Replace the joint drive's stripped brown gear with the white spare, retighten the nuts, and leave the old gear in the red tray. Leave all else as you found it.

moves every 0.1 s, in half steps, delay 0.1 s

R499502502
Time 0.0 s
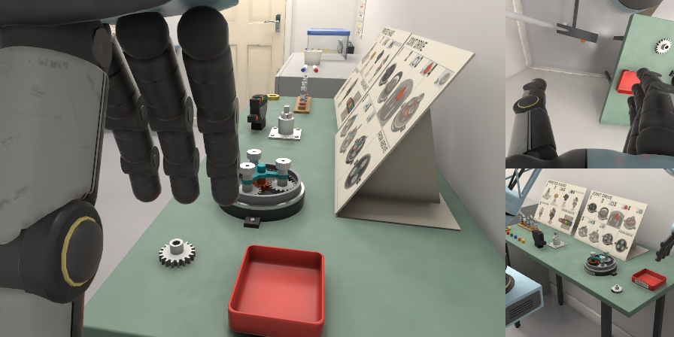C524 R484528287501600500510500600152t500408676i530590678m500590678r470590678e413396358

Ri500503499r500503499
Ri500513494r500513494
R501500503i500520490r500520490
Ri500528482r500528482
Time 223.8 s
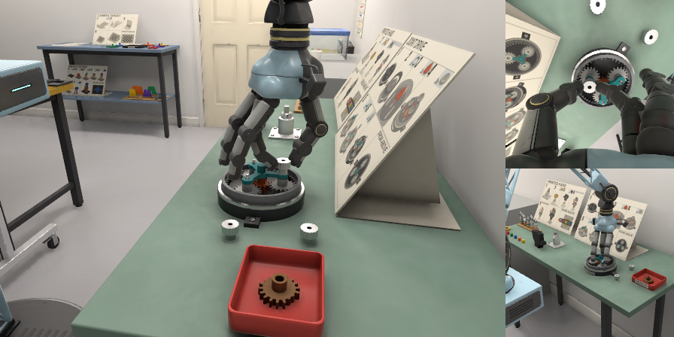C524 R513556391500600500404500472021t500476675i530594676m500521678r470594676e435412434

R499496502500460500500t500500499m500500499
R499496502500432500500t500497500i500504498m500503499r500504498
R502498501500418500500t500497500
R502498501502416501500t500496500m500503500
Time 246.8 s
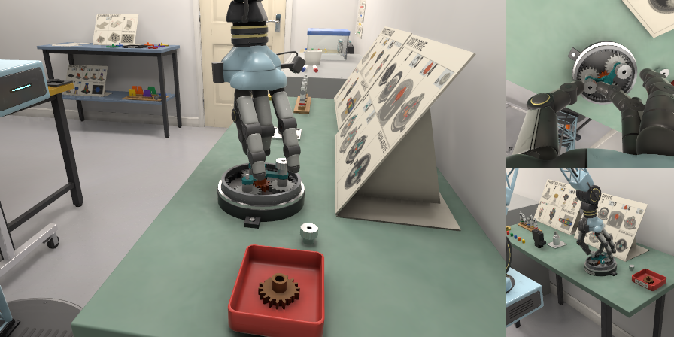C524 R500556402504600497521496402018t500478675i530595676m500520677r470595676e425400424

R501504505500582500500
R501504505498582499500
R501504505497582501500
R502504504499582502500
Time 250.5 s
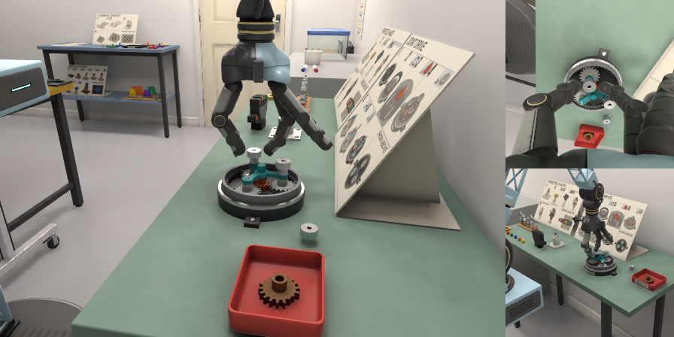C524 R501554402500600500598500521032t500471676i530623658m500527678r470621660e427398402

R499502502500418500500r500503497
R500502504500418500500r500503497e496498451
R501504503502418501500
R499502502502416501500r500503497
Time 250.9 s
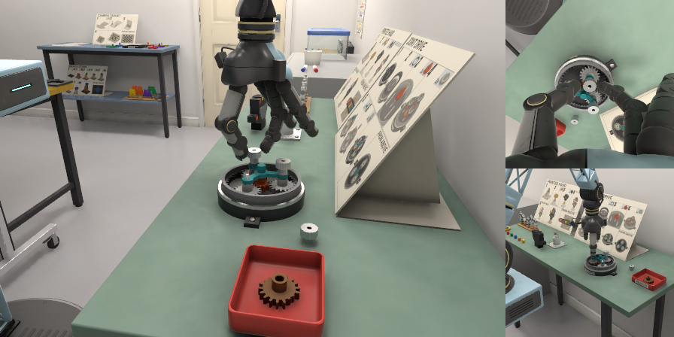C524 R501555402500600500573500568032t500471676i530623658m500527678r470621661e428398397

R500502500500416500500
R499502502500418500500
R500502504500418500500r500503497
R500502500501418498500
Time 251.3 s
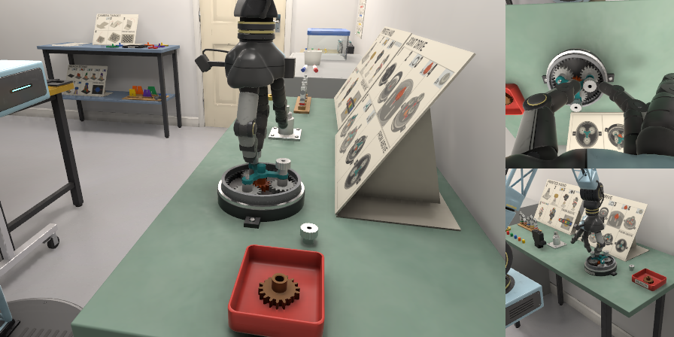C524 R500554402500600500512500599032t500471676i530623658m500527678r470619662e428399387

R500502500503418499500r500503497
R499502502500418500500r500506494
R501502503500418500500
R500502504500416500500
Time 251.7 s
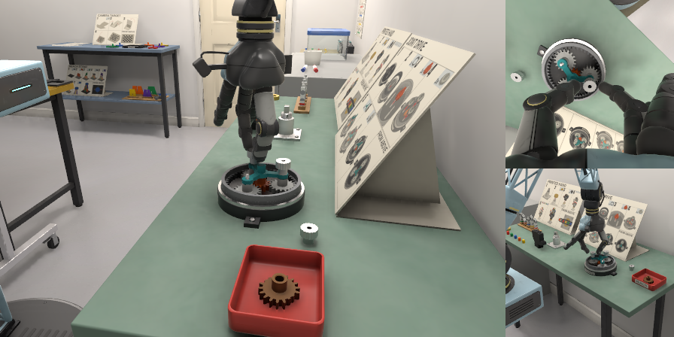C524 R500554401500600500452500588032t500471676i530623658m500527678r470618663e429400379

R502504501500416500500e496506447
R501508503500418500500
R501510503500424500500
R499508502500452500500
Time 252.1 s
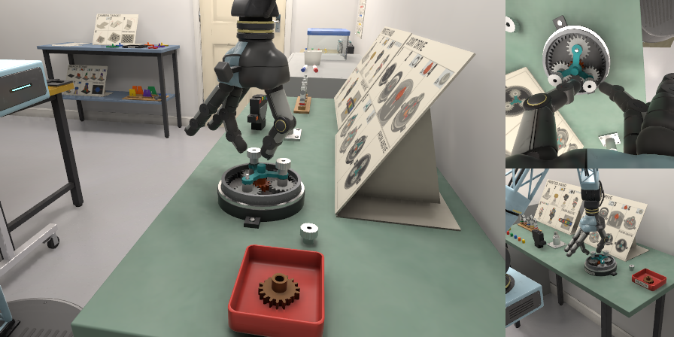C524 R500555402500600500410500544032t500471676i530623658m500527678r470619662e430403372

hold
R501502503500498500500
hold
hold
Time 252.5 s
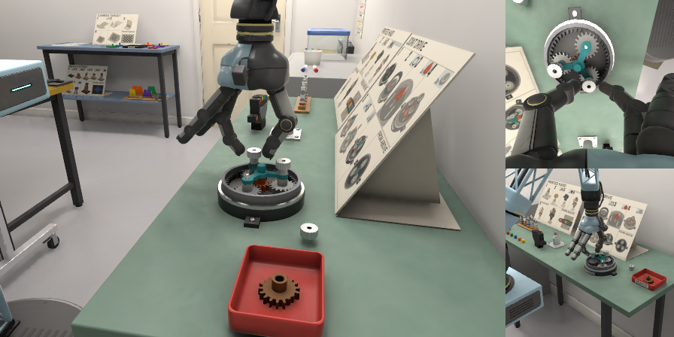C524 R500555401500600500405500530032t500471676i530623658m500527678r470619662e430403370

R500504504500502500500t500502500m500498500
R500504504500504500500t500505500m500495500
R501502503500506500500m500495500
R502502501500512500500t500505500m500495500
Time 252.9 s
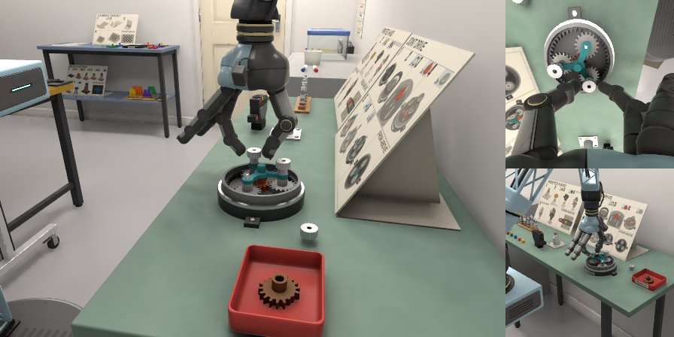C524 R500556402500600500405500532027t500474676i530623658m500524678r470619662e430403371

R500502500500538500500t500504499i500501499m500494498r500505495
R499504502500566500500t500514494i500498501m500478490r500503498
R500504504500580500500t500525489i500494505m500463481r500499501
R501502503499584502500t500527487i500492507m500461479r500495504
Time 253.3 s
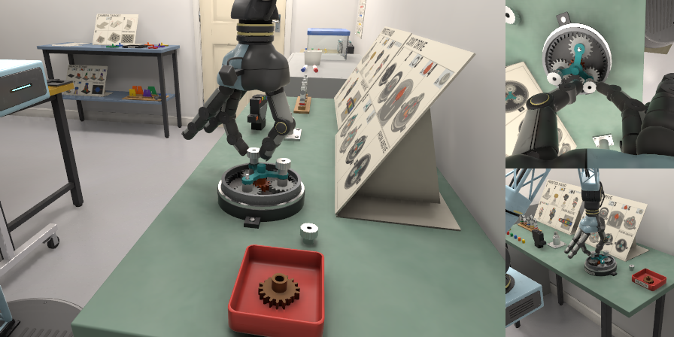C524 R500556401500600500421500562020t500477675i530620661m500520677r470620662e430401376

R501502503499584502500t500529486i500493505m500459477r500492506
R501502503499584502500i500494504m500459476r500492506
R501502503500584500500i500495503m500458476r500494504
R501502503498582499500i500493505r500493504
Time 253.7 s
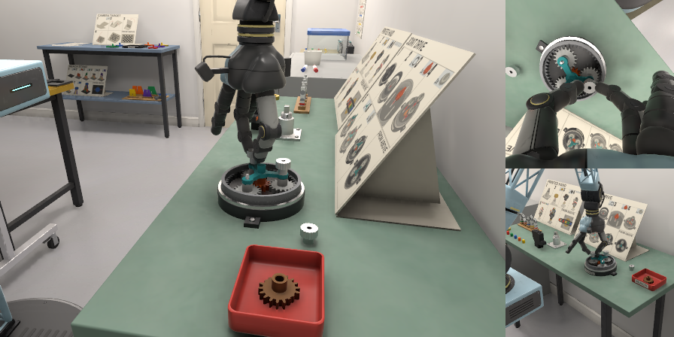C524 R500556401499600501473499596018t500478675i530611668m500519677r470612667e429400384

R501502503497582501500i500492505m500457475r500494504
R501502503499584502500t500529486i500494503r500494504
R501502503500584500500i500499500r500494504
R501502503498582499500i500499500r500497502
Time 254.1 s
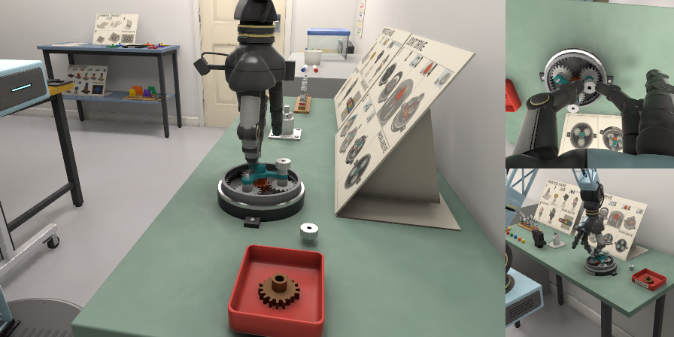C524 R500556402500600501534499594018t500478675i530602673m500519677r470605672e429399392

R501502503497582501500i500495502
R502502501499582502500
R502502501500584500500i500495503r500501499
R502502501498584499500i500495502
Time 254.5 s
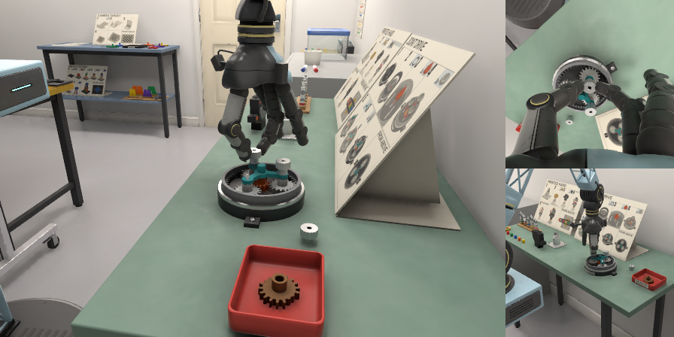C524 R501556402500600501582500558018t500478675i530599674m500519677r470603673e428398399

R501502503497582501500
R501502503499582502500i500498501r500498501
R501502503499584502500
R501502503499584502500
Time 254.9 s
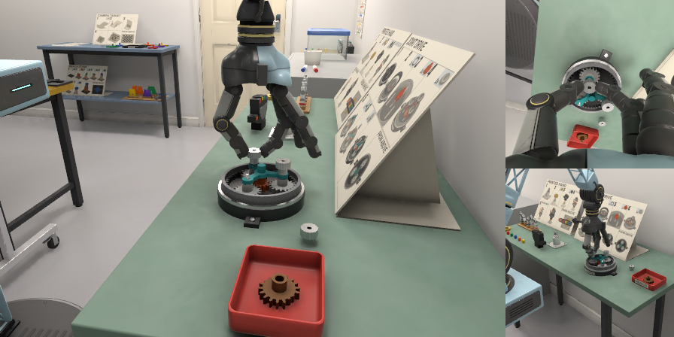C524 R501556402500600501600500499018t500478675i530595676m500519677r470603673e428399407

R499504502497582501500
R499504502498582499500i500499500r500498501
R499502502498584499500
R499504502499584502500
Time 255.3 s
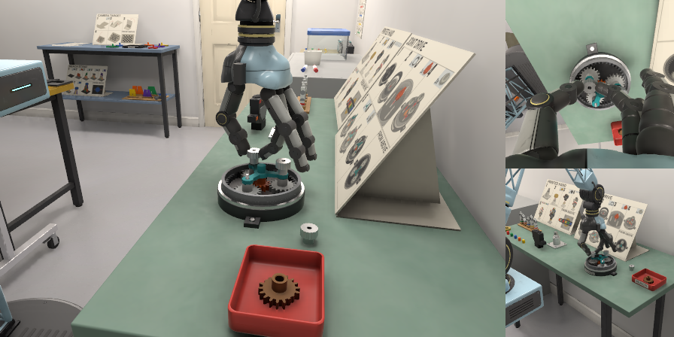C524 R501556402501600500581500441018t500478675i530595676m500519677r470601674e427399415

R499504502499582502500
R499502502500582500500
R498504503500584500500e499506525
R498504503499584502500
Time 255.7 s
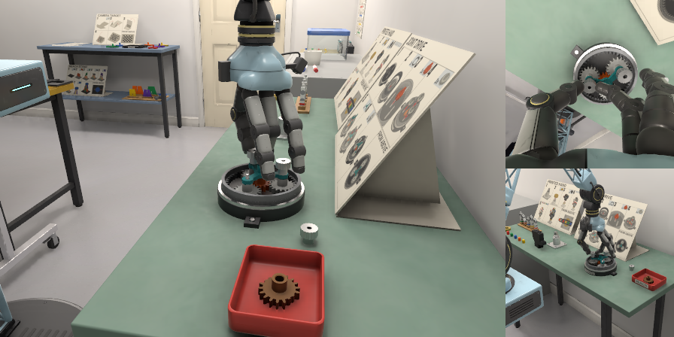C524 R501556402501600501531500405018t500478675i530595676m500519677r470600674e427401423

R498504503497582501500
R498504503497582501500
R498504503500582500500
R498504503500584500500
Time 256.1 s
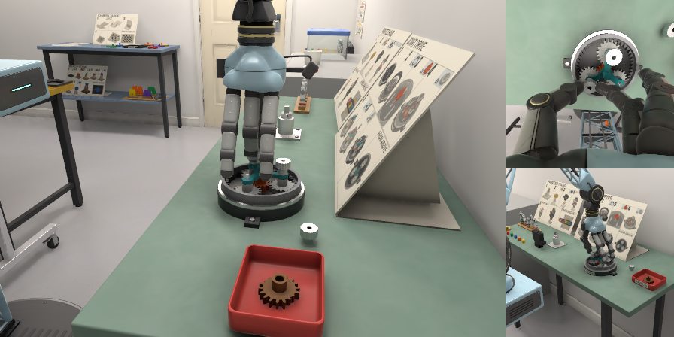C524 R501556402500600500470500404018t500478675i530595676m500520677r470600674e426404432

R498504503500584500500
R498504503499582502500
R498504503499582502500
R498504503497578501500
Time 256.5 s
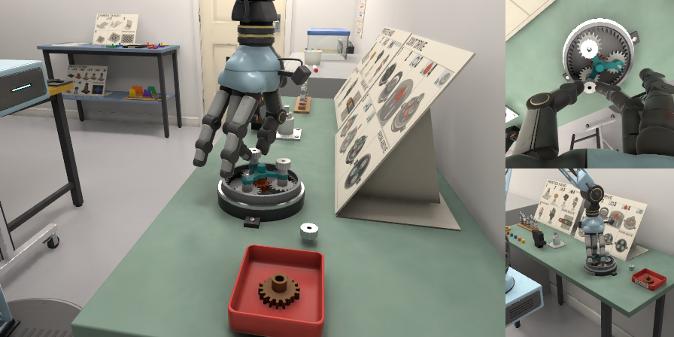C524 R501556402500600500420500439018t500478675i530595676m500519677r470600674e426408441

R498504503498548499500
R498504503500518500500
hold
hold
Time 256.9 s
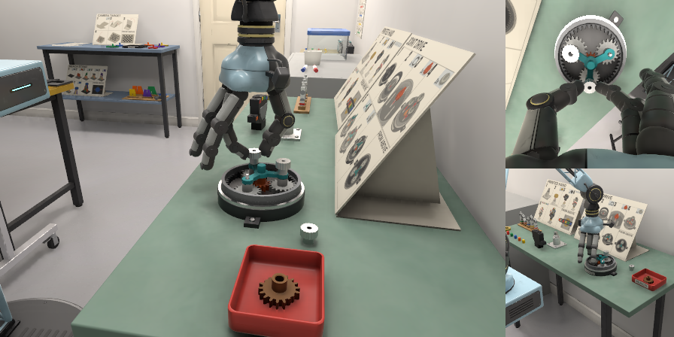C524 R501556402500600500406500467018t500478675i530595676m500519677r470600674e426409445

R498502503500496500500t500522490m500466483r500499500
Rt500508497m500488496
R498500503500494500500t500499500m500499500r500501500
R500500504500486500500m500501500r500501500
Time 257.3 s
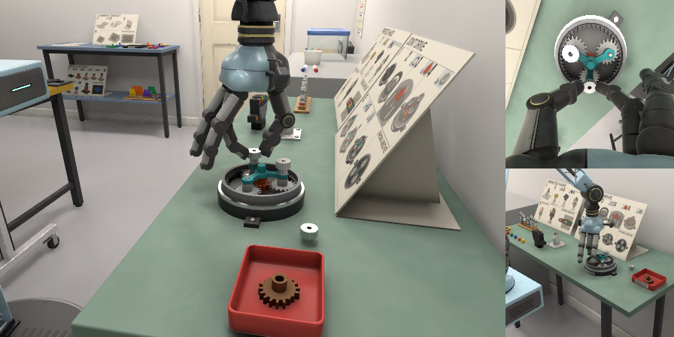C524 R501555402500600500406500465020t500477675i530595676m500520677r470599675e425409445

R500498504500460500500
R501496503500432500500t500500499m500500499
R499498502500416500500t500498499m500501499
R500500500500414500500t500497500m500502500
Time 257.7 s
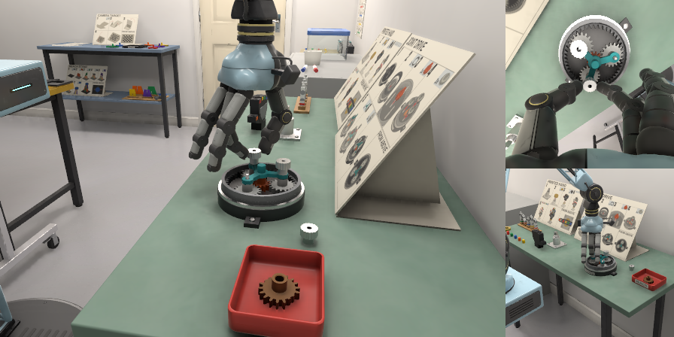C524 R501555402500600500424500435023t500476675i530595676m500522677r470600675e425405438

R501502503502416501500m500502500
R501500503502418501500i500504498r500503498
R502500501500418500500i500514493m500502501r500511493
R501502503500416500500t500498501i500518490r500513492
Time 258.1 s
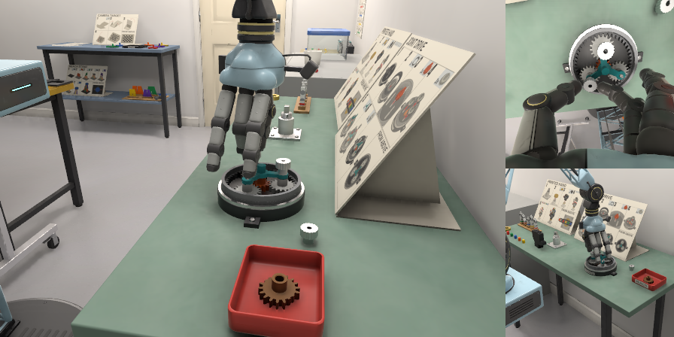C524 R501555402500600500469500405027t500473675i530595676m500524677r470600674e425403431

R501502503502416501500i500519488m500502501r500515490
R499502502502418501500t500498501i500515489m500502500r500513490
R499502502500418500500i500512491r500510492
R501502503500416500500i500508494m500501500r500507494
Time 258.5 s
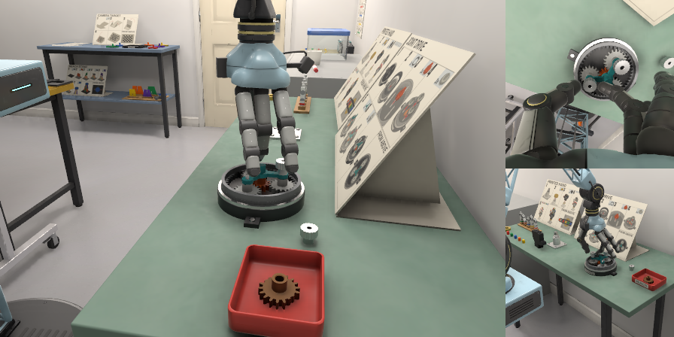C524 R501555402500600500537500407031t500472676i530618662m500526678r470618663e426400420

R501502503502416501500i500505496r500505496
R502502501502418501500t500499500e502490445
R502502501502418501500
R501502503500418500500i500502498
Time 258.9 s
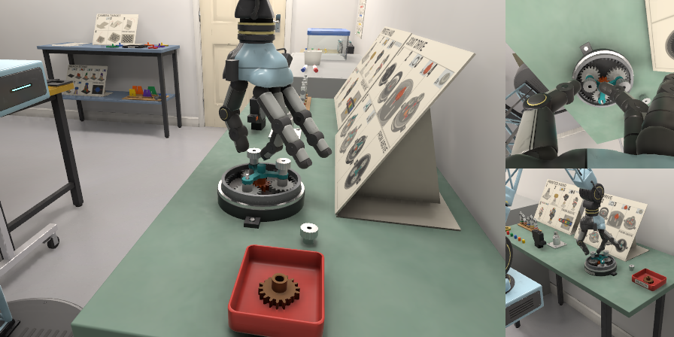C524 R501555402500600500585500447032t500471676i530623658m500527678r470625657e427399413

R500502500500418500500
R499500502502418501500
R501500503502418501500
R502502501500418500500
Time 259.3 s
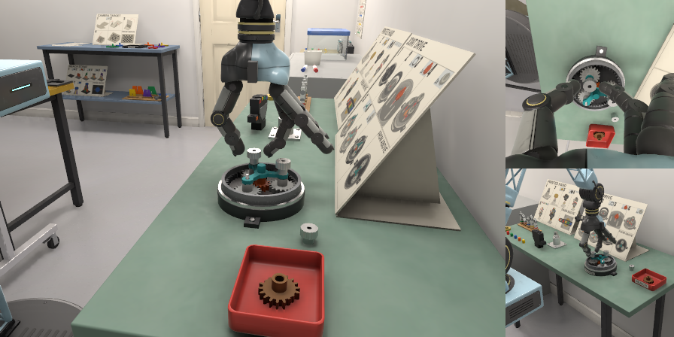C524 R501554402500600500600500505033t500471676i530623659m500527678r470625657e427398405

R501502503501416498500
R499502502502416501500
R499502502502418501500
R501504503500418500500
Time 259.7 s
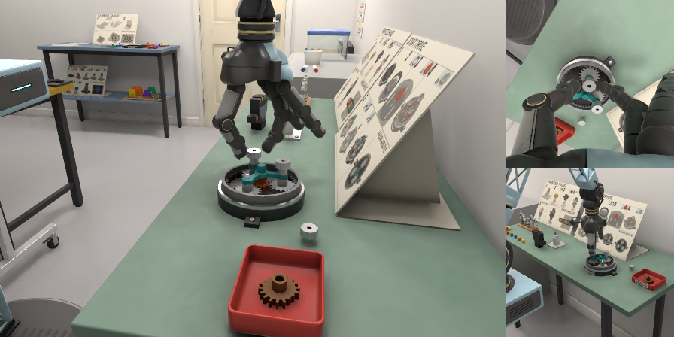C524 R501554402500600500582500557033t500471676i530623659m500527678r470625657e427398399

R501502503500418500500
R499502502500418500500
R500502500500418500500
R499502502502416501500
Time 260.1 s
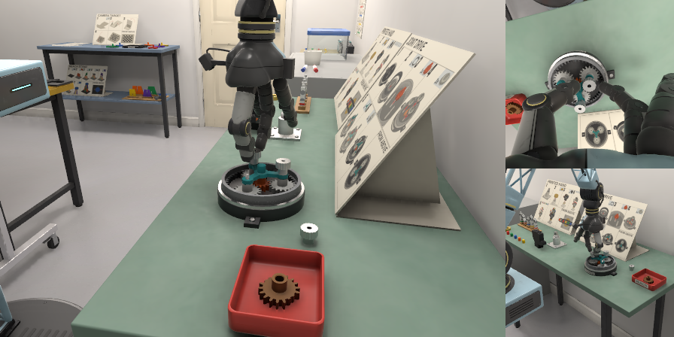C524 R501555401500600500527500596033t500471676i530623659m500527678r470625657e428399390

R501502503502416501500e494502448
R499502502501418498500
R500502504501418498500
R501502503500418500500
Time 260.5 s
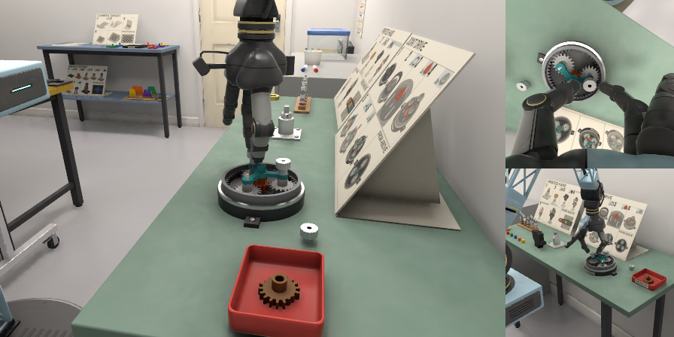C524 R500554402500600500466500594033t500471676i530623659m500527678r470625657e428399383

R502504501500418500500
R501504503500418500500
R499506502500418500500
R501510503500422500500
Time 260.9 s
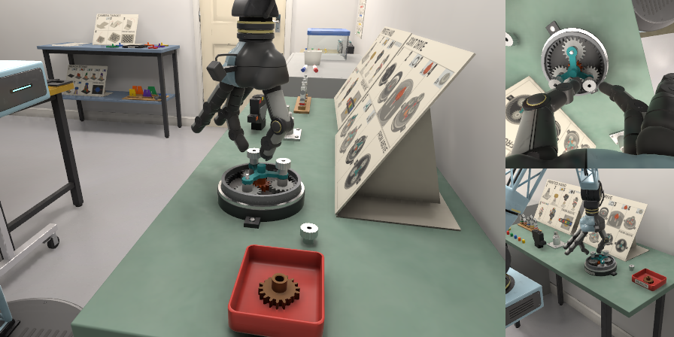C524 R500554401500600500418500557033t500471676i530623659m500527678r470625657e429402374

R501510503500450500500
hold
hold
hold
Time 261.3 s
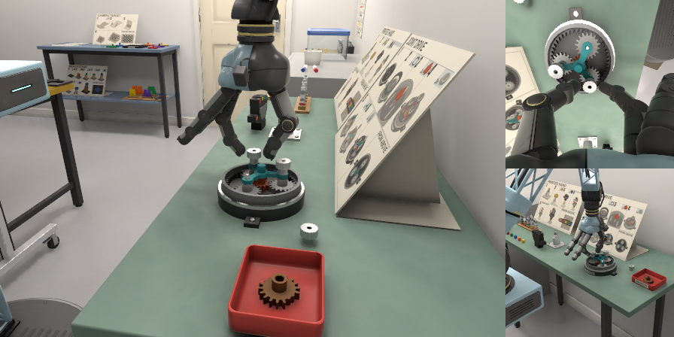C524 R500556401500600500405500530033t500471676i530623659m500527678r470625657e430403371

Rt500501500i500502498m500499500
R499502502500502500500t500505500m500496500
R501502503500506500500
R501504503500512500500t500505500m500496500
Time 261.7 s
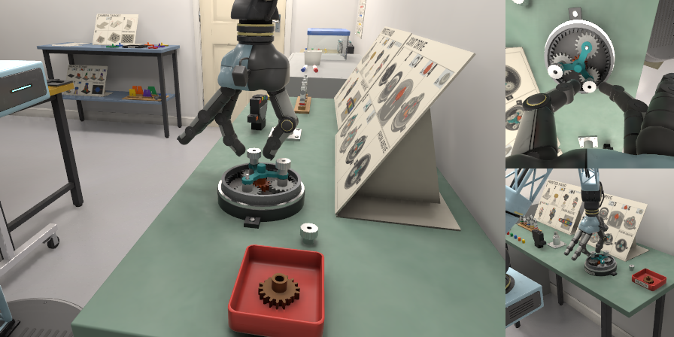C524 R500556401500600500405500531031t500472676i530623659m500526678r470625657e430403371

R501504503500538500500t500505500m500496500
R499504502500568500500t500504499i500502498m500494499
R499502502500582500500t500516494i500499500m500476490r500497503
R499504502499584502500t500529486i500496503m500457476r500494506
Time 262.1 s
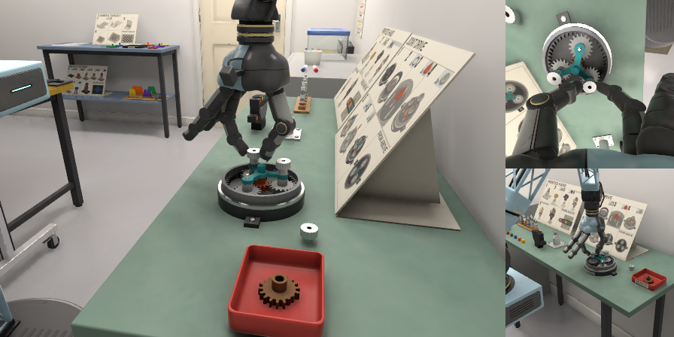C524 R500556401500600500422500562022t500476676i530622660m500521678r470625657e429401377

R501504503499582502500t500533483i500493505m500454472r500491508
R501502503499582502500t500531485i500494505m500457475r500491507
R501502503500584500500t500529486i500496503m500458477r500491507
R501502503498584499500i500498501m500459478r500493505
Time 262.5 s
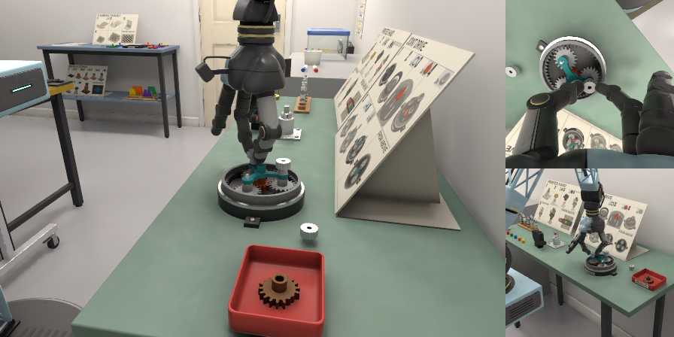C524 R500556401499600500472499596018t500478675i530611669m500519677r470615665e429400384

R501502503497582501500t500528487i500498501r500493505
R501502503499582502500i500498501m500460478r500496503
R501502503500584500500i500495503r500497502
R501502503498584499500
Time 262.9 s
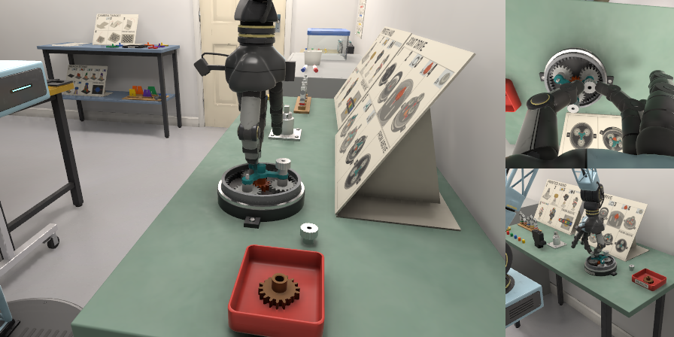C524 R501556401500600501533500594018t500478675i530608670m500520677r470608670e429399392

R501502503497582501500t500527488i500495503m500461479r500499500
R501502503499582502500i500496502r500502499
R501502503500584500500
R501502503498584499500i500497501
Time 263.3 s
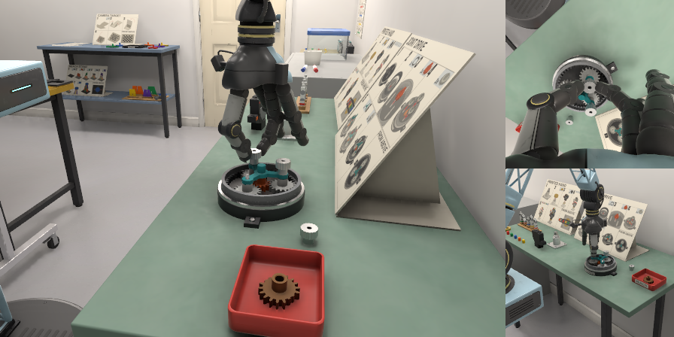C524 R501556402500600501577500564018t500478675i530603673m500519677r470603673e428399398

R501502503497582501500i500497501
R501504503499582502500i500496502
R501504503499584502500i500496502m500461480
R501502503497584501500e498498524
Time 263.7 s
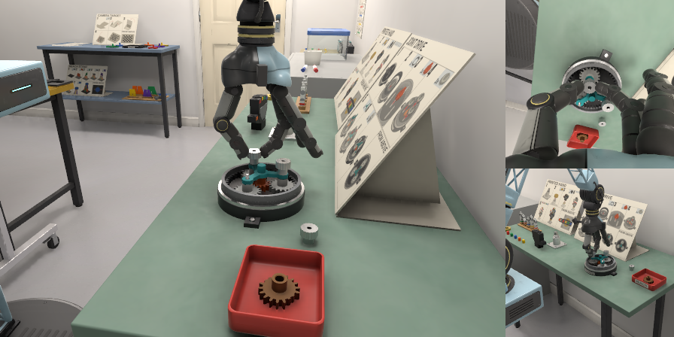C524 R501556402500600501600500499018t500478675i530598675m500519677r470606672e428399407

R501504503497582501500
R499504502500582500500
R499504502500582500500t500526488i500498500m500462480
R499504502499584502500
